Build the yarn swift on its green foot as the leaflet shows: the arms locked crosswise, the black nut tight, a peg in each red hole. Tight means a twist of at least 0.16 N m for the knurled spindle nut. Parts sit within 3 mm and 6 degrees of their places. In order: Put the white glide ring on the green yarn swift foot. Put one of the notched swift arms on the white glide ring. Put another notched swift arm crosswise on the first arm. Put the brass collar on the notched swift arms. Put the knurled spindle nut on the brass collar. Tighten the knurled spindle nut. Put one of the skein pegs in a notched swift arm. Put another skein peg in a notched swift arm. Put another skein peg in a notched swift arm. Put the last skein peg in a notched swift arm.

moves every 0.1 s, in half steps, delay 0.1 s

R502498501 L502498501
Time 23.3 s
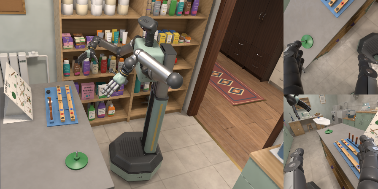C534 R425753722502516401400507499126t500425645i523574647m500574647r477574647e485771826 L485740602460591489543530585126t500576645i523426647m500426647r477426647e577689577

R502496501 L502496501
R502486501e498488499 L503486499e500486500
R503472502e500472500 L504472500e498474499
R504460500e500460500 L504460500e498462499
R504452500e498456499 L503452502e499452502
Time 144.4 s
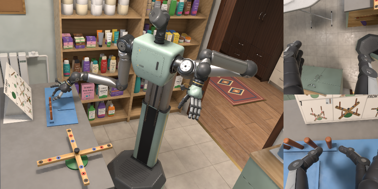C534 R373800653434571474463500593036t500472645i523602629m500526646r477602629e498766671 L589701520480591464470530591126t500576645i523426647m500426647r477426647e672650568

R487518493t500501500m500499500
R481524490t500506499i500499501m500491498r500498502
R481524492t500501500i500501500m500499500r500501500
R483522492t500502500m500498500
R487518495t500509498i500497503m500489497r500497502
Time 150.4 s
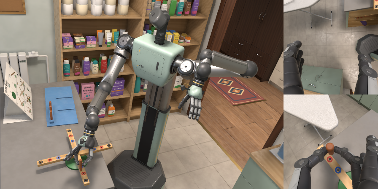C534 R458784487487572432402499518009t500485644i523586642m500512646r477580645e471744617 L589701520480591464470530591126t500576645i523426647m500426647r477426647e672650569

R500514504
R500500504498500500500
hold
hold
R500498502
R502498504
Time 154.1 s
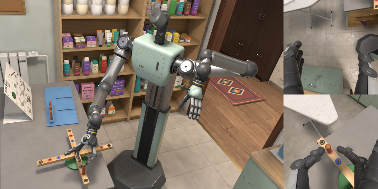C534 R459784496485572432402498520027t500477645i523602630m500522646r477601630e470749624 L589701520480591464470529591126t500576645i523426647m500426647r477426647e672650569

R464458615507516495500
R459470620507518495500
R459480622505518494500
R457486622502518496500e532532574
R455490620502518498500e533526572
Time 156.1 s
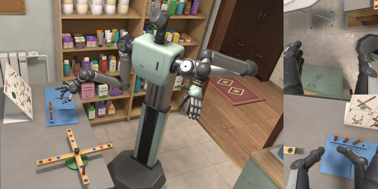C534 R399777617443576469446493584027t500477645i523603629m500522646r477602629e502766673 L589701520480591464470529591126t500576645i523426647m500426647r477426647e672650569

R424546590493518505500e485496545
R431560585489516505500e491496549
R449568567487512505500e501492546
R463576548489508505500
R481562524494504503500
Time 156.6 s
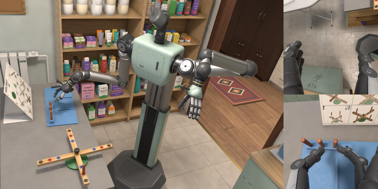C534 R381792637437572471458499591027t500477645i523603629m500522646r477602629e499765682 L589701521480591464470530591126t500576645i523426647m500426647r477426647e672650569

R495546510498502502500
R502522502
hold
R502500502
hold
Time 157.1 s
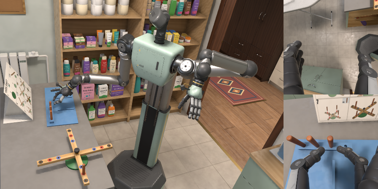C534 R379800639436571471459500591027t500477645i523603629m500522646r477602629e500765685 L589701520480591464470530591126t500576645i523426647m500426647r477426647e672650568

hold
hold
R492508497
R483518494
R477524491
R475524491
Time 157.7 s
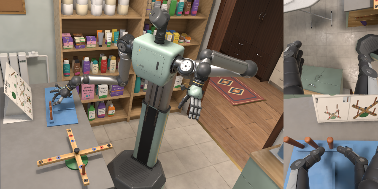C534 R376803638436571471459500591027t500477645i523603629m500522646r477602629e498765684 L589701520480591464470530591126t500576645i523426647m500426647r477426647e672650568

R479522492
R483518494
R490510499
hold
hold
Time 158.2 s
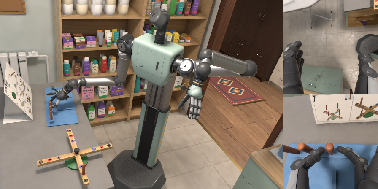C534 R372808636436571471459500591027t500477645i523603629m500522646r477602629e493765683 L589701520480591464470530591126t500576645i523426647m500426647r477426647e672650568

hold
R502500500
hold
Rt500503500m500497500
Rt500505500m500496500
Rt500505500m500496500
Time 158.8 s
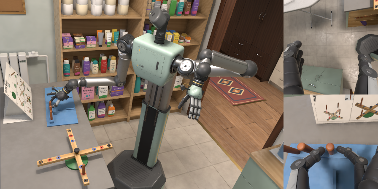C534 R372808636436571471459500591025t500478645i523603629m500521646r477602629e494765683 L589701520480591464470530591126t500576645i523426647m500426647r477426647e672650568

Rt500505500m500496500
Rt500505500m500496500
Rt500505500m500496500
Rt500505500m500496500
Rt500501500i500499501m500499500
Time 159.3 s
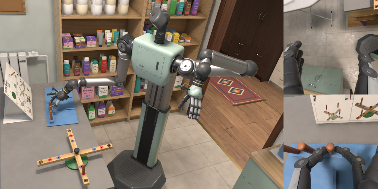C534 R372808636436571471459500591013t500484645i523603629m500516647r477602629e494765683 L589701520480591464470530591126t500576645i523426647m500426647r477426647e672650568

Rt500506497i500497503m500490496r500498502
Rt500511494i500494505m500481491r500495504
Rt500515493i500494505m500476488r500494505
Ri500494505m500478489r500494505
R500490502i500494505m500477490r500494505
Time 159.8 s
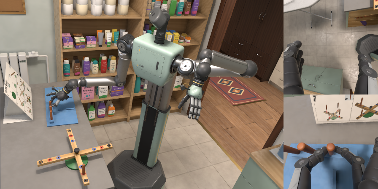C534 R372808636436571471459500591010t500486644i523597634m500514646r477598633e494765683 L589701520480591464470530591126t500576645i523426647m500426647r477426647e672650568

R500476502i500494505m500478490r500493505
R500462502i500494505r500493504
R502454500r500493504e494500501
R503438494502500500500r500493504
R503418488506500499500r500493504
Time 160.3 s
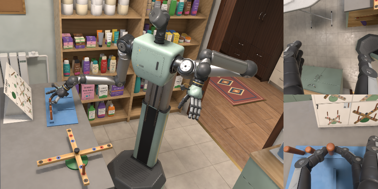C534 R372799636436571471459500591010t500486644i523589640m500514646r477588640e493765682 L589701520480591464470530591126t500576645i523426647m500426647r477426647e672650568

R505402470510500497500r500493504
R511398449514498498500i500501499r500493503
R518404427516494498500
R522416410516492498500
R525432398512490497500
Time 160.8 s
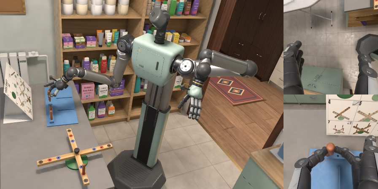C534 R376772620437575479456488589010t500486644i523585643m500514646r477578645e481764676 L589701520480591464470530591126t500576645i523426647m500426647r477426647e672650568

R528450390508486499500
R530464385502482498500
R531476383498482498500
R531484383496480498500
R531488383496480498500
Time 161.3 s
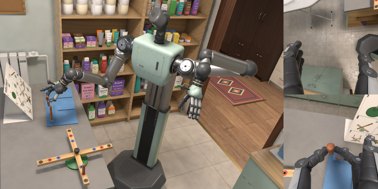C534 R384763588442577472443486581010t500486644i523584643m500514646r477578645e468761665 L589701520480591464470530591126t500576645i523426647m500426647r477426647e672650569

R533494379496480498500
R531496381496480500500
R531500381496480500500
R531502383496480498500e470474441
R531506383496480498500e470470439
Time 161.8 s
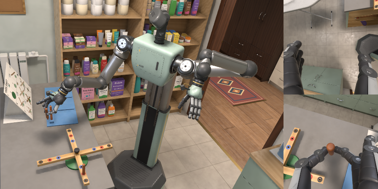C534 R392763555449577461429488570010t500486644i523584643m500514646r477578645e460755650 L589701520480591464470530591126t500576645i523426647m500426647r477426647e672650569

R531510381498480500500e474468439
R531516383496480500500e482468438
R530522385492480497500e488470438
R532536389490480497500e496472443
R529548396486480497500e504474448
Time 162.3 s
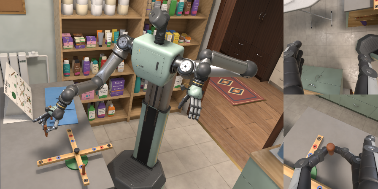C534 R400768525457576451419491557010t500486644i523584643m500514646r477578645e455748636 L589701520480591464470530591126t500576645i523426647m500426647r477426647e672650569

R524560410485482494500e507478456
R517570435484486496500
R512568461488490497500
R506554485
R502530498496498500500
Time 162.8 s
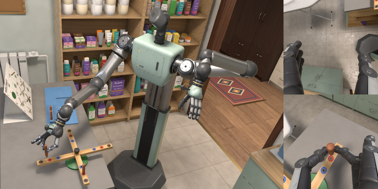C534 R405784506467572439412499547010t500486644i523584643m500514646r477578645e456743626 L589701520480591464470530591126t500576645i523426647m500426647r477426647e672650569

hold
R500502504
hold
hold
R511504513502500502500
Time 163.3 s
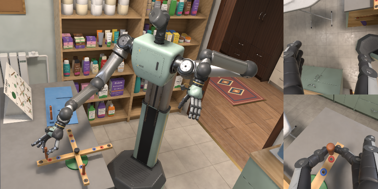C534 R405787506467571438411499546010t500486644i523584643m500514646r477578645e457743626 L589701520480591464470530591126t500576645i523426647m500426647r477426647e672650569

R520510522503500506500
R516516522503500506500
R506516515
R501518508
R500518502
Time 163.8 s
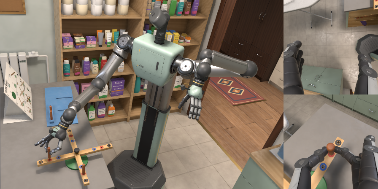C534 R408791509465571440412495546010t500486644i523584643m500514646r477578645e458746630 L589701520480591464470530591126t500576645i523426647m500426647r477426647e672650569

R500516500
R500514502
R499514506
R499512506
R500508504
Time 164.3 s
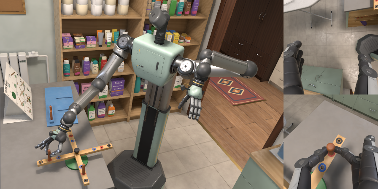C534 R408796509465571439411495546010t500486644i523584643m500514646r477578645e459747629 L589701520480591464470529591126t500576645i523426647m500426647r477426647e672650569

R500502502
hold
hold
Rt500511496i500503498m500483493
R500496504t500504499i500501499m500494498
Rt500499500i500501500m500501500
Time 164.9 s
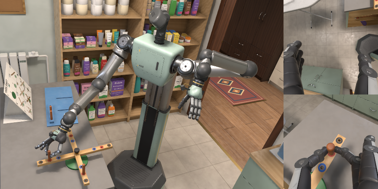C534 R408797509465571439412495546010t500486644i523584643m500514646r477578645e459747629 L589701520480591464470529591126t500576645i523426647m500426647r477426647e672650569

hold
Rt500499500i500502499
Rm500500499
Rt500496500i500504498m500503500r500505498
Rt500492500i500508495m500507500r500511495
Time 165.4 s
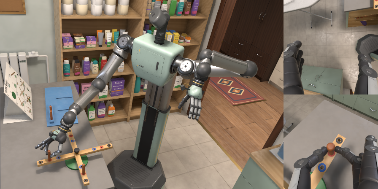C534 R408797509465571440412495546014t500484645i523585643m500516646r477578645e459747629 L589701520480591464470530591126t500576645i523426647m500426647r477426647e672650569

Ri500506496r500516491
Rt500495500i500511492m500503500r500516490
R500494502i500507495r500512491
R500482502i500511491r500509493e490494499
R499468506
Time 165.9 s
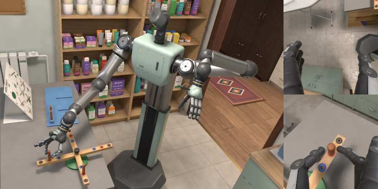C534 R408796509465571440412496546027t500477645i523595636m500522646r477598633e459747629 L589701520480591464470530591126t500576645i523426647m500426647r477426647e672650569

R499460528502502498500r500504497
R502462555504504496500
R499470586505508494500i500504497
R498480612505512492500
R499490625505514492500i500502498
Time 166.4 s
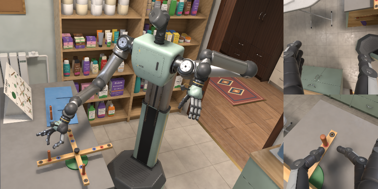C534 R408787523464574443414497550027t500476645i523601631m500522646r477603629e459751638 L589701520480591464470529591126t500576645i523426647m500426647r477426647e672650569

R497494626505514494500e525534583
R494496628502516498500
R490496628502516500500
R488498627502516500500
R485498625502516500500
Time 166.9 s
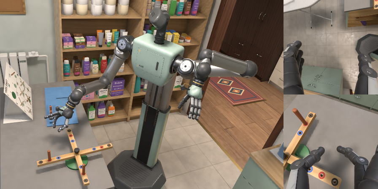C534 R407785557459576450421498562027t500476645i523602629m500522646r477603629e467760662 L589701520480591464470529591126t500576645i523426647m500426647r477426647e672650569

R481500623502518500500e534508574
R477500626502520502500
R469500623504520502500
R463502619506520503500
R457506618506522505500e518490562
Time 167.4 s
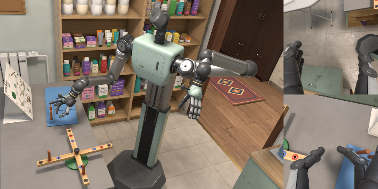C534 R400785590450576460433495574027t500476645i523602629m500522646r477603629e478763682 L589701520480591464470530591126t500576645i523426647m500426647r477426647e672650569

R452510612504520504500e512486562
R446518611498518504500e516486556
R444528609492518503500e522486555
R452542591487514505500
R463548568487508505500
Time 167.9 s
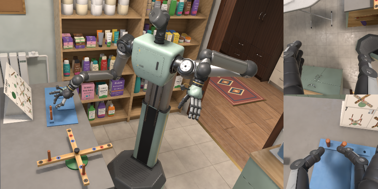C534 R386791619441574467447496585027t500476645i523603629m500522646r477603629e484760697 L589701520480591464470530591126t500576645i523426647m500426647r477426647e672650568

R477546542490504503500
R492536519
R499520508498502502500
hold
hold
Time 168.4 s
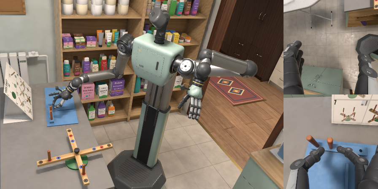C534 R382800627439571465450500587027t500476645i523603629m500522646r477603629e488758703 L589701520480591464470530591126t500576645i523426647m500426647r477426647e672650568

hold
hold
R500500502
R496504500
R490514495
R485520490
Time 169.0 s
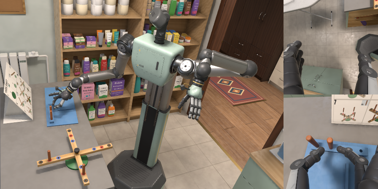C534 R381801627439571465450500587027t500476645i523603629m500522646r477603629e488758702 L589701520480591464470530591126t500576645i523426647m500426647r477426647e672650568

R481524490
R481524492
R483522492
R490514495
R496506500
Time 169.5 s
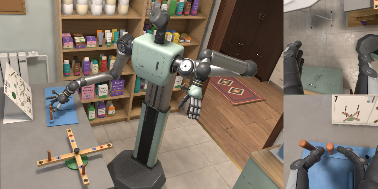C534 R377808623439571465450500587027t500476645i523603629m500522646r477603629e484759698 L589701520480591464470530591126t500576645i523426647m500426647r477426647e672650568

R500500502
hold
hold
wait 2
R502498500e495498506
hold
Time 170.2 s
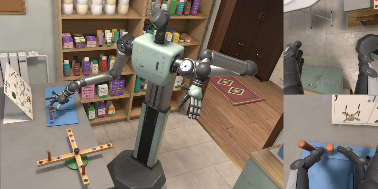C534 R376808623439571465450500587027t500476645i523603629m500522646r477603629e483760698 L589701520480591464470530591126t500576645i523426647m500426647r477426647e672650568

hold
R502500502
hold
Rt500501500
Rt500505500m500496500
hold
Rt500505500m500496500
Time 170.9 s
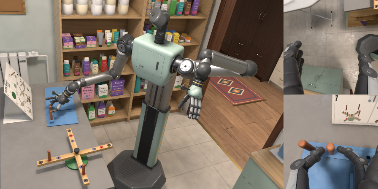C534 R377808623439571465450500587026t500477645i523603629m500521646r477603629e483759699 L589701520480591464470530591126t500576645i523426647m500426647r477426647e672650568

Rt500505500m500496500
Rt500505500m500496500
Rt500504500m500496500
Rt500505500m500496500
Rt500502499m500496499
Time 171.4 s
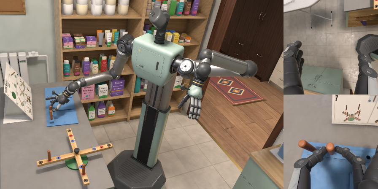C534 R377808623439571465450500587013t500484645i523603629m500516647r477603629e483759699 L589701520480591464470530591126t500576645i523426647m500426647r477426647e672650568

Rt500508497i500496504m500487495r500497502
Rt500513494i500494505m500479490r500494505
Rt500514493i500494505m500477489r500494505
R500496502t500515493i500494505m500477489r500494505
R500482502i500494505r500494505
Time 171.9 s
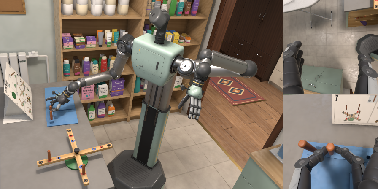C534 R377808623439571465450500587010t500486644i523598633m500514646r477598633e483759699 L589701520480591464470530591126t500576645i523426647m500426647r477426647e672650568

R502468502i500493505r500493505
R504456502r500493505
R510446497502498498500
R532434487508494497500i500496502r500496502e498498500
R559428474514490498500i500495503r500498501e502502496
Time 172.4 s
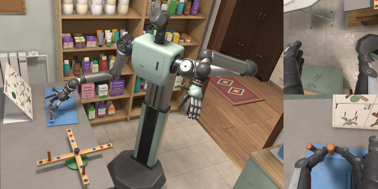C534 R377799623439571465450499586010t500486644i523589640m500514646r477589640e483759699 L589701520480591464470530591126t500576645i523426647m500426647r477426647e672650569

R586438463516488498500e515506496
R605452455516484498500i500495503r500496502e523506494
R614466450512478499500e526502505
R614478446506476501500e518498516
R615486440500474498500i500499500r500497502e514496520
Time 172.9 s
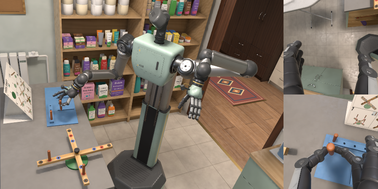C534 R401785613444576467439489578010t500486644i523583643m500514646r477584643e487760699 L589701520480591464470530591126t500576645i523426647m500426647r477426647e672650568

R609492439498472498500
R605496435496472496500
R606500429495472493500i500498501r500500499e492500499
R599498422494472495500e481504488
R597500418494470495500e483510470
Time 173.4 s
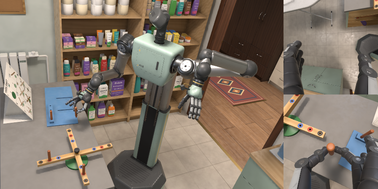C534 R431782595456577453421492561010t500486644i523582644m500514646r477581644e486758703 L589701520480591464470530591126t500576645i523426647m500426647r477426647e672650568

R593502415495470493500t500514494i500498501r500497501e491518451
R588504413497472494500e496522439
R586504407497472494500e498522427
R583504404496472496500e496520421
R579506402496472498500
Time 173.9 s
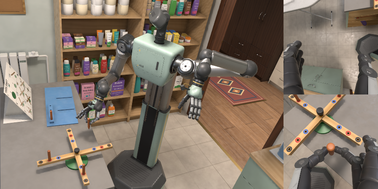C534 R456783570474577441407497538010t500486644i523579645m500514646r477579644e481762690 L589701520480591464470530591126t500576645i523426647m500426647r477426647e672650568

R575508401494474499500
R568508409490476499500
R555512421488480499500
R538514446490486499500
R521512470492492499500e484496482
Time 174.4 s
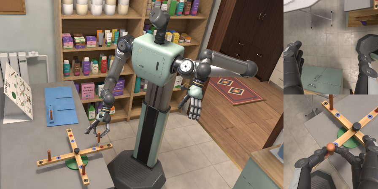C534 R476786544489573433401499516010t500486644i523579645m500514646r477578645e477764671 L589701520480591464470529591126t500576645i523426647m500426647r477426647e672650569

R509508489494496499500e487496495
hold
hold
R500498502
R502498504
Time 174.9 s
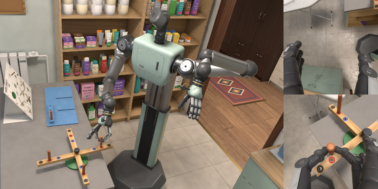C534 R479788540491571430401500512010t500486644i523579645m500514646r477578645e475763669 L589701520480591464470530591126t500576645i523426647m500426647r477426647e672650569

R502502518
R505508531500500502500
R503512528
R500514518
R501518508
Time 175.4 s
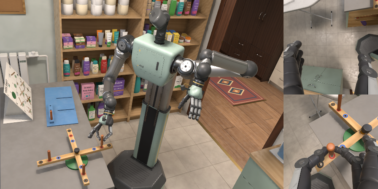C534 R480789544491570430401499512010t500486644i523579645m500514646r477578645e473762673 L589701520480591464470529591126t500576645i523426647m500426647r477426647e672650569

R502518502
R500516502
R500514502
R500514504
R500514504
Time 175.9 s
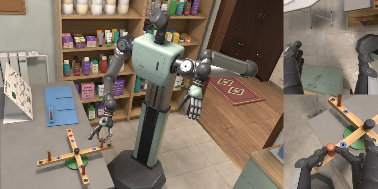C534 R480794545491571430401499512010t500486644i523579645m500514646r477578645e473762675 L589701520480591464470529591126t500576645i523426647m500426647r477426647e672650569

R500508504
hold
hold
hold
hold
hold
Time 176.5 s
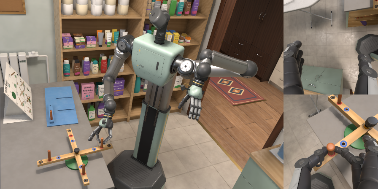C534 R480796545491571430401499512010t500486644i523579645m500514646r477578645e473762675 L589701520480591464470529591126t500576645i523426647m500426647r477426647e672650569

hold
R498496504t500507497m500488495
Rt500500501m500499500
R500496502t500499500m500501500
hold
R500498502t500499499m500500499
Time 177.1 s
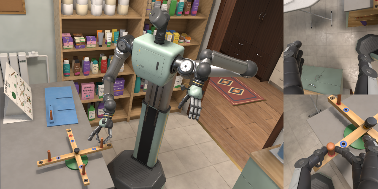C534 R480796545491571430401499512013t500485645i523579645m500516647r477578645e473762675 L589701520480591464470530591126t500576645i523426647m500426647r477426647e672650569

Rm500500499
Rt500495500i500502499m500504500r500502499
Rt500492500i500512493m500507500r500512494
Ri500514492m500506500r500517491
Rt500496500i500514492m500503500r500516490
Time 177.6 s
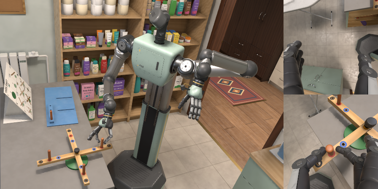C534 R480796545491571430401499512025t500478644i523588640m500521646r477589640e473762675 L589701520480591464470530591126t500576645i523426647m500426647r477426647e672650569

Ri500513491r500511492
R500494502i500510492r500507494
R500480504r500508493e494498497
R500462504i500503497
R493440507502502502500i500503497r500504496
